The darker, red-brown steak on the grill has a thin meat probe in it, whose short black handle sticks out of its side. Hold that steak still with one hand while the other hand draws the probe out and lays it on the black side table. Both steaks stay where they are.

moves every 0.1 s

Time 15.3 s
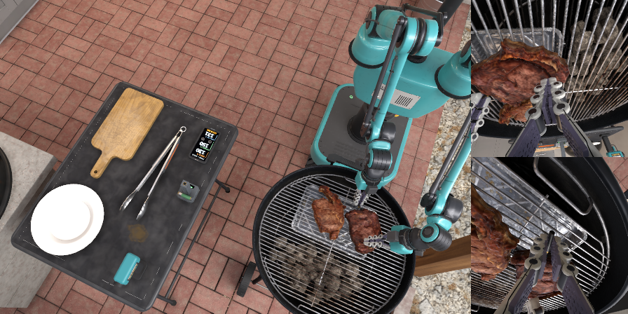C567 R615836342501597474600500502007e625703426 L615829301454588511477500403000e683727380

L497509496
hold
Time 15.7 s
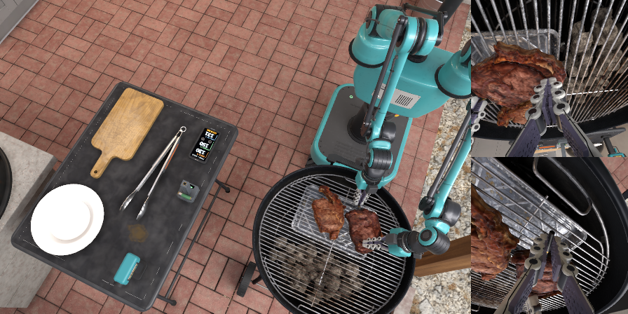C567 R615836343501597474600500502007e625703425 L615830300454588511476500403000e683730379

R500499500
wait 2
R500499504
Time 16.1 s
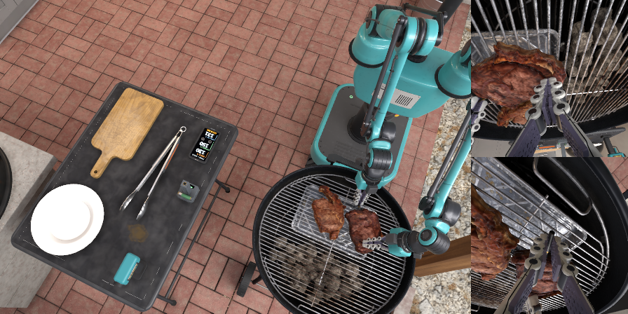C567 R615836343501597474600500502007e625703425 L615831300454588511476500403000e683730379

R500499508 L499504500
R500497513501500500500
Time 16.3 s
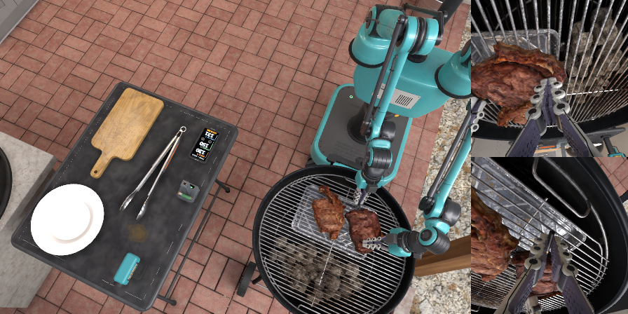C567 R615836344501597474600500502007e625703426 L615831300454588511476500403000e683730379

R499495515502500500500
R499491516504500500500
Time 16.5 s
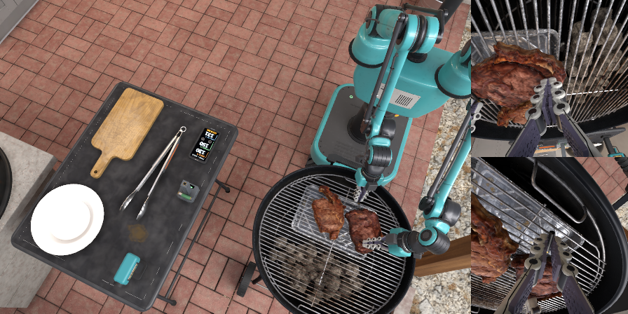C567 R615835346501597475600500502007e625702426 L615830300454588511476500403000e683730379

R499488517505500500500
R499486517505500500500
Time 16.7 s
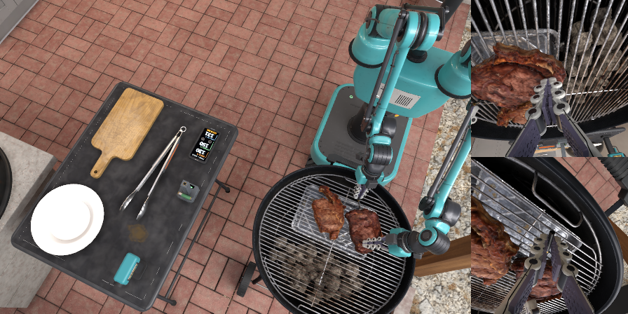C567 R615834349501598478600500502007e625701428 L615830300454588511476500403000e683730379

R499486518505500500500
R499488518 L499505501
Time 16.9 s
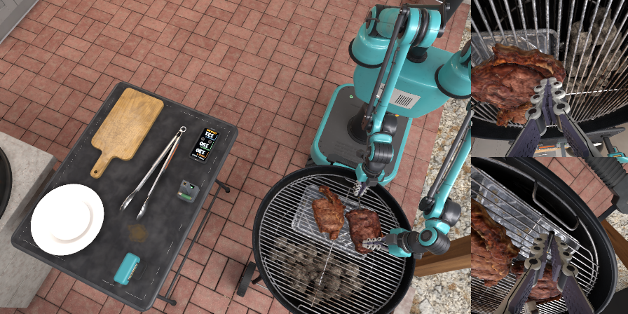C567 R615832351501598481600500502007e625699429 L615830300454588511476500403000e683730379

R499490519502500500500
R499493519
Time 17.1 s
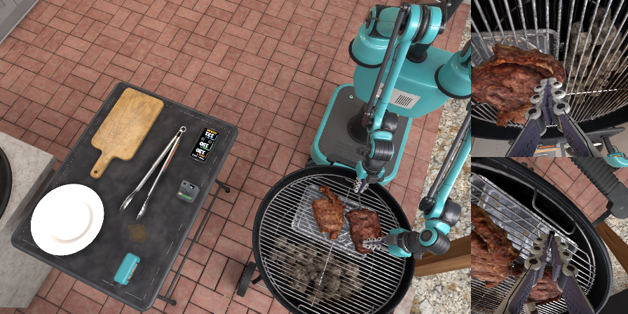C567 R615831354501598482600500502007e625697431 L615830300454588511476500403000e683730379

R499494519501500500500
R499493519502500500500
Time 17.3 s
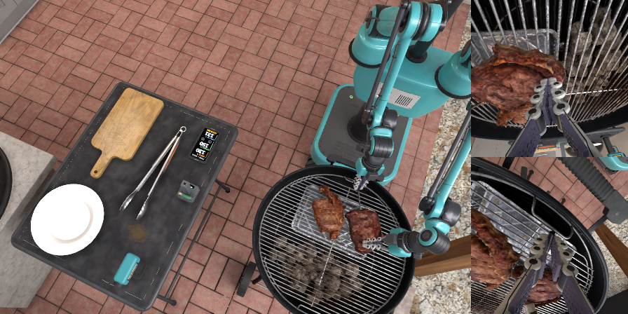C567 R614830357501598483600500502007e625696432 L615830300454588511476500403000e683730379

R499491518504500500500
R499485515505500501500
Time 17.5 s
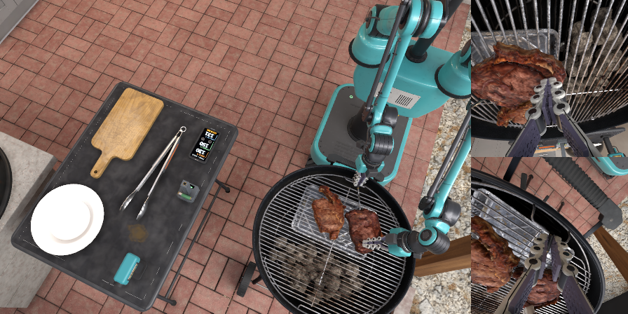C567 R614829360501599486600500502007e626695434 L615830300454588511476500403000e683730379

R499481512507500501500
R499476509
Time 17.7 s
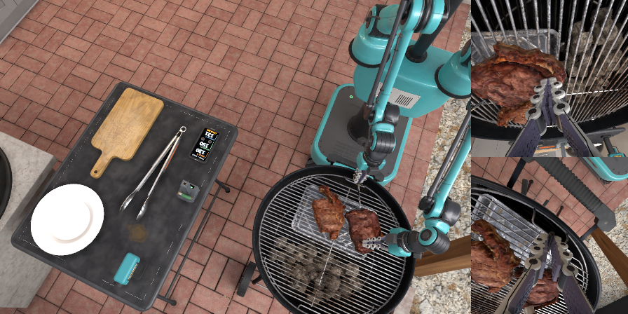C567 R614826362500599489600500502007e626693436 L615830300454588511476500403000e683730379

R499472507504500500500
R500466507
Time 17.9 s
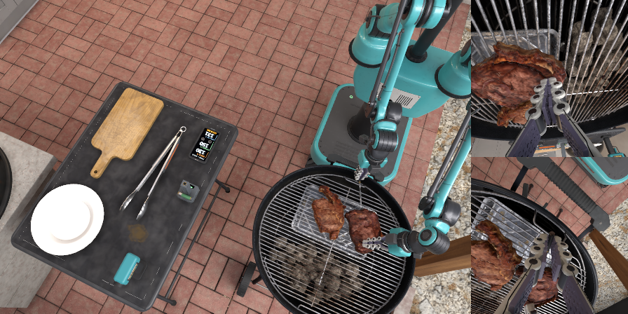C567 R614821363500600491600500502007e626691438 L615831300454588511476500403000e683730379

R500463507
R500464506
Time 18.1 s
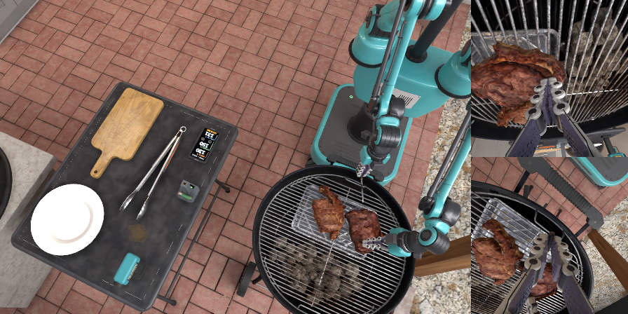C567 R614815364500600492600500502007e627687443 L615831300454588511476500403000e683730379

R499468505
R499478503
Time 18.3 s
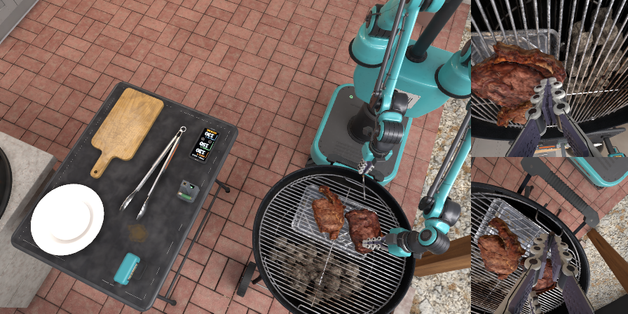C567 R614810365500600492600500502007e628684447 L615831300454588511476500403000e683730379

hold
hold
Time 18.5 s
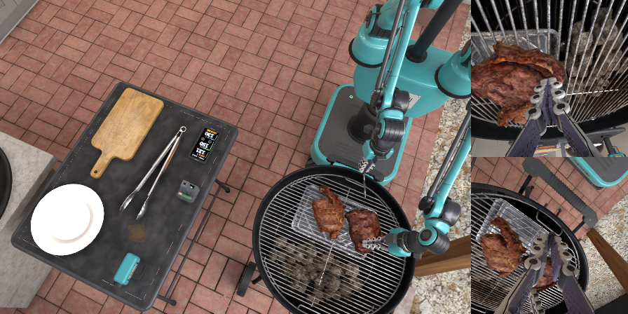C567 R614808365500600491600500502007e628683449 L615831300454588511476500403000e683730379

hold
hold
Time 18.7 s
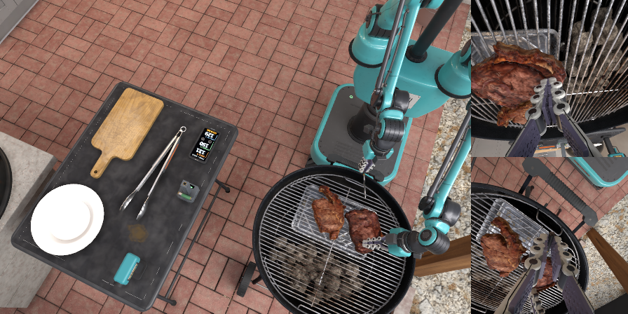C567 R614808365500600491600500502007e628683449 L615831300454588511476500403000e683730379

hold
hold
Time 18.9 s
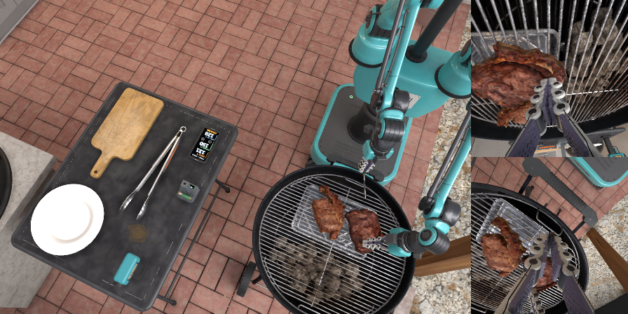C567 R614808365500600491600500502007e628683449 L615831300454588511476500403000e683730379

R500500500
hold
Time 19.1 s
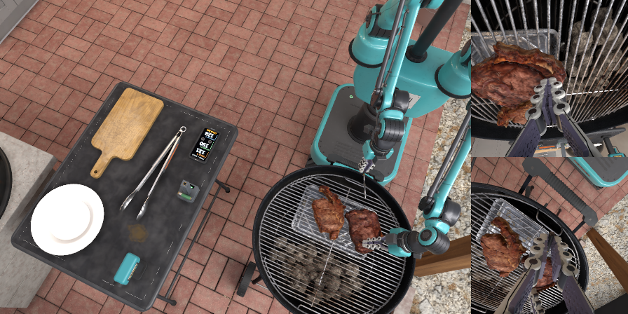C567 R614808365500600491600500502007e628683449 L615831300454588511476500403000e683730379

hold
hold
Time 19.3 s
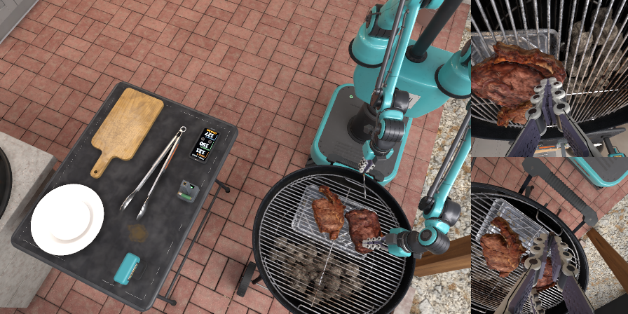C567 R614808365500600491600500502007e628683449 L615831300454588511476500403000e683730379

R497498501 L499499500
R493496503499501500500 L500492501
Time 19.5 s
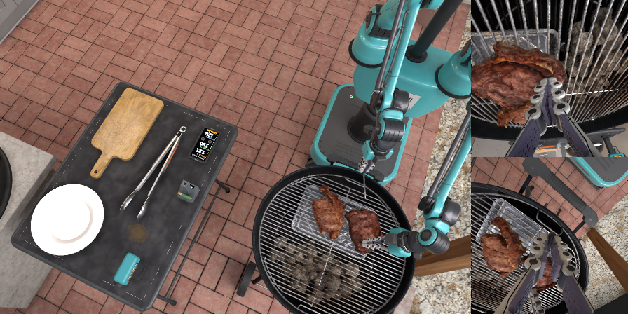C567 R614808365500600491600500502007e628683449 L615830300455588511476500403000e683730379

R484494506499502501500 L502479504
R476492510499503502500 L505463510500500500540
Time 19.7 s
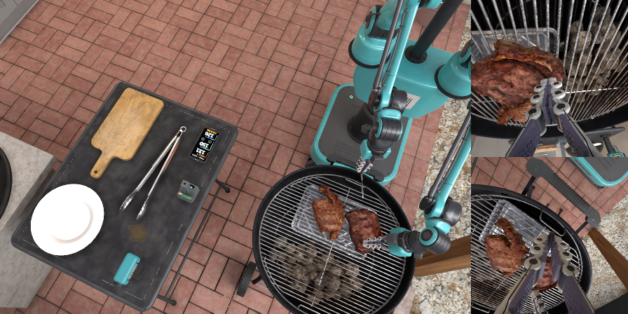C567 R611808366500600491600500501007e628683450 L615828300455588511476500403000e683728380

R466491516499503503500 L510450519500500500540
R456492519498504503500 L515445526500500500540
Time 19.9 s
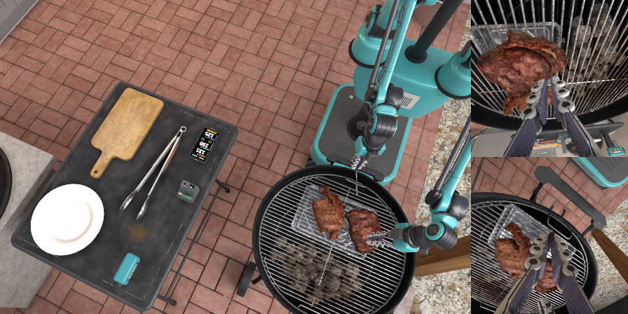C567 R605806368498600490600502499007e627682452 L617819303455588511476500403018e684722382

R445493523498506504500 L519445532500500500540
R435493526498507504500 L522448536500500500529
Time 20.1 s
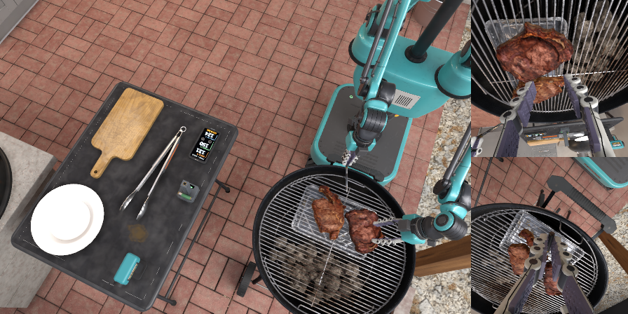C567 R596805372496599489600504496007e624681455 L620810308455588511476500403051e687712387

R427493530497508505500 L522454537
R421493532497508506500 L521461535
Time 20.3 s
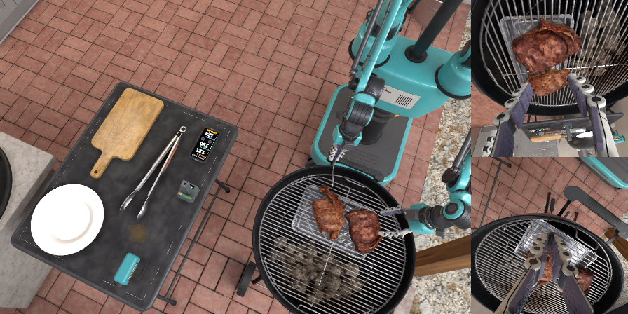C567 R584804377493599488599506491007e622680458 L624803314455589511476499403060e690703393

R418494533497508507500 L518470530
R417495533497508507500 L515477524
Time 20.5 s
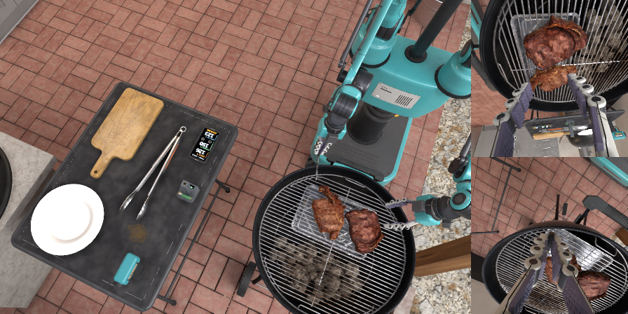C567 R570804383489598486599509486007e618679460 L627798319455589511476499403060e692697398

R417496533498509507500 L511483517
R417497533498509506500 L508488512
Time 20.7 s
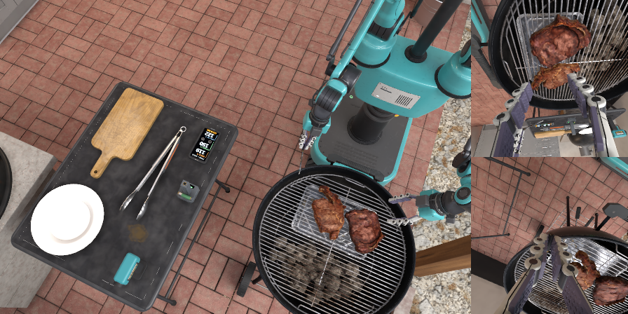C567 R557803389485598486598512481007e615680462 L629795322455588511476500403060e694694401

R416498533498509506500
R416498534497508506500
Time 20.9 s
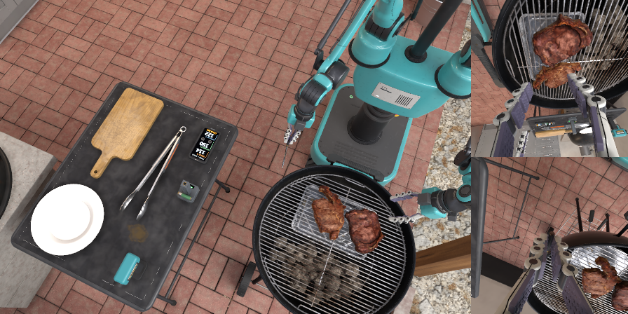C567 R543803394482597485596514476007e611680463 L630795323455588511476500403060e695692402

R416499534497508507500
R417499533497509507500
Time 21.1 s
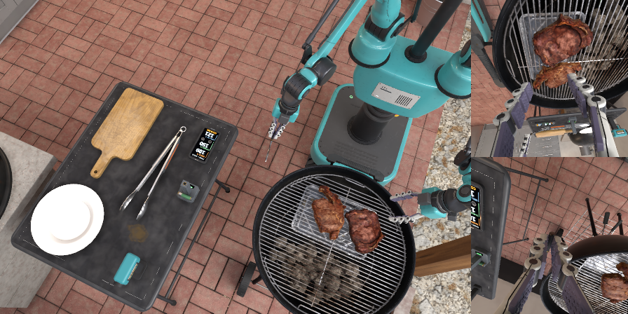C567 R529803400478596484595517472007e606682465 L629795323455588511476500403060e695692403

R417500533497509507500
R417501532497509507500
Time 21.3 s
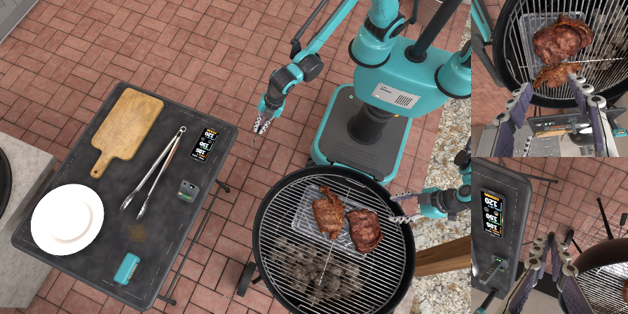C567 R516804406474595484592519467007e601684465 L629794323455588511476500403060e695692403

R416502532497508507500
R416503532497508506500
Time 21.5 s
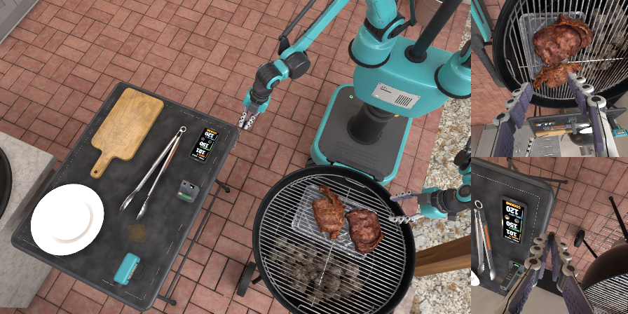C567 R502804411470594483590522462007e595686466 L629795323455588511476500403060e695692403

R416504532497509506500
R417505532497509506500
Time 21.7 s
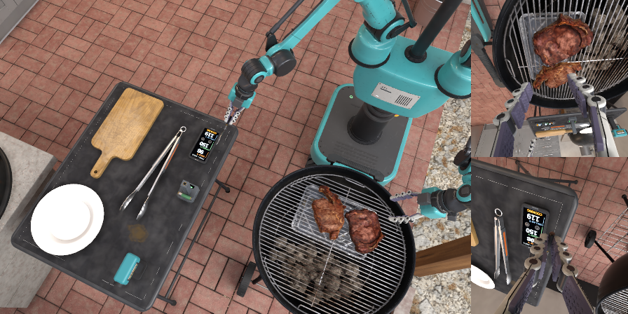C567 R488805417467593484587523457007e588690467 L629795323455588511476500403060e695692403

R418506530497509507500
R421508529498508507500
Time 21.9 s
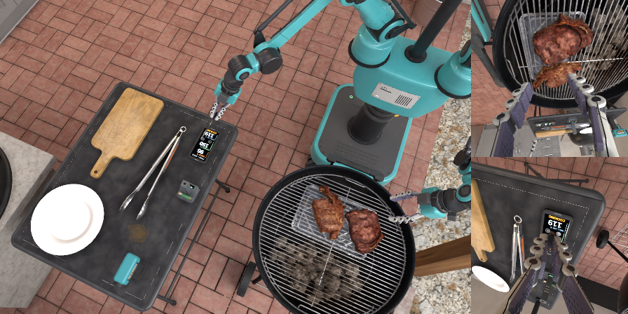C567 R474807422463592484584525453007e581695468 L629795323455589511476500403060e695692403

R425510527498508506500
R430512524498507506500
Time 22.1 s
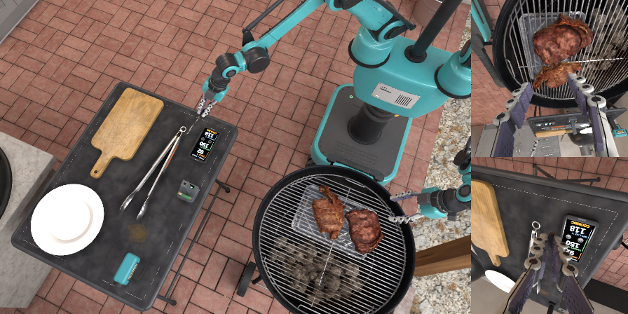C567 R462809427460590485582527449007e575700469 L629795323455589511476500403060e695692403

R436514521498506505500
R441516519498505504500
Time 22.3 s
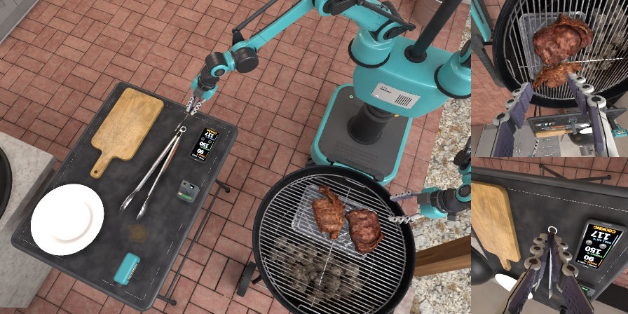C567 R451811431457589485579529446007e569707470 L629795323455589511476500403060e695692403

R448519516
R455522512
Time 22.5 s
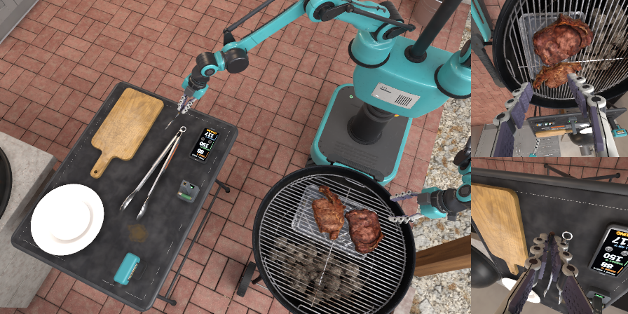C567 R444814433457589485578529445007e564714471 L629795323455589511476500403060e695692403

R464525508
R473527504
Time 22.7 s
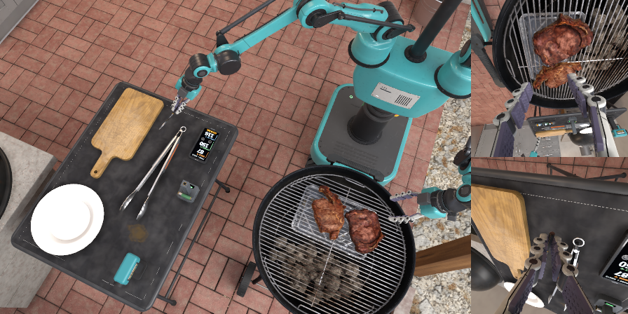C567 R436819435456589485578529444007e559721471 L629795323455589511476500403060e695692403

R482527501
R489525499
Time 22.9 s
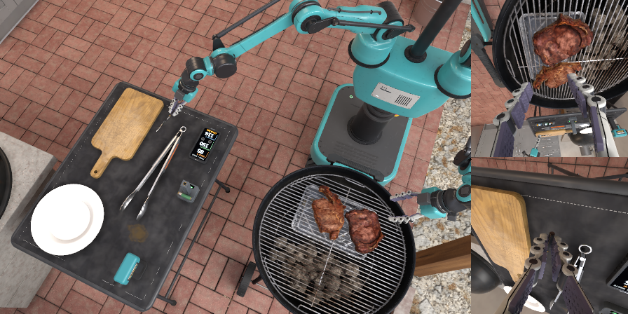C567 R434823436456589485578529444007e556728471 L629795323455589511476500403060e695692403

R494522498
R497518498
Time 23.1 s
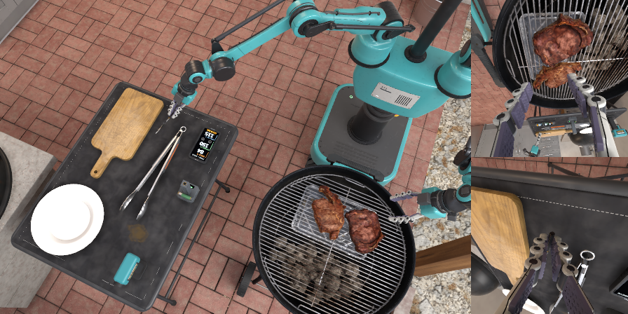C567 R432828435456588485578530444007e555732471 L629795323455589511476500403060e695692403

R499513499
R500509499
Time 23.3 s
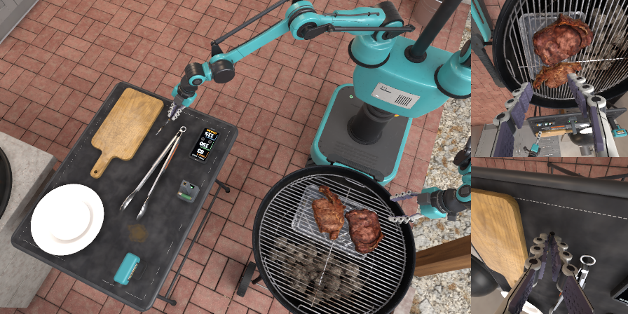C567 R432830435456588485578530444007e554734470 L629795323455589511476500403060e695692403

R501507500
R501507500
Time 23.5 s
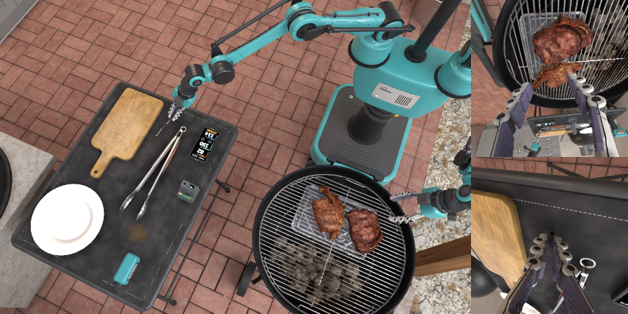C567 R432832435456588485578530444007e554735470 L629795323455589511476500403060e695692403

R501506500
R501504501
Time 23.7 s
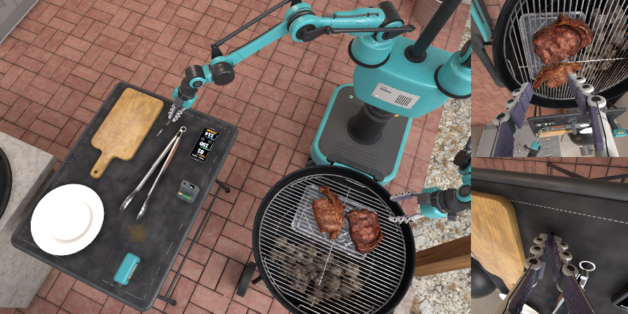C567 R432834435456588485578530444007e554736470 L629795323455589511476500403060e695692402

hold
hold
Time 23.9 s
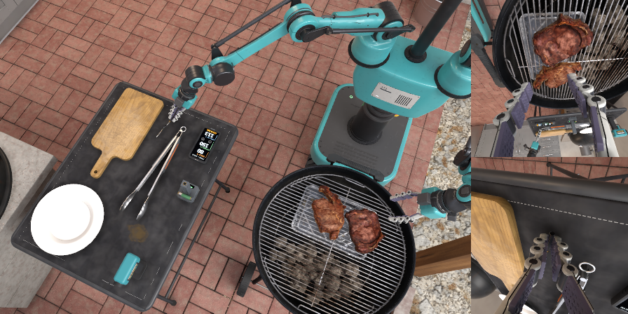C567 R432834435456588485578530444007e554737470 L629795323455589511476500403060e695692402

hold
R501499500
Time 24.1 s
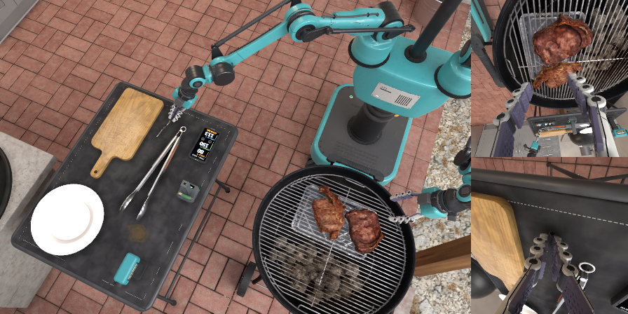C567 R432834435456588485578530444007e553737470 L629795323455589511476500403060e695692402

hold
hold
L502498500
